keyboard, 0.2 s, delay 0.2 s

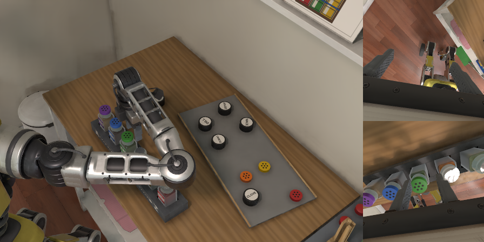R -148 1006 875, 0 100 0, 51 0 -86, 48. L -663 804 1087, 0 100 0, 95 0 -31, 110. Base. Camera 1973, 0 74 67, 100 0 0

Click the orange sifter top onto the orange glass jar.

R> d53 f13 s12 e2
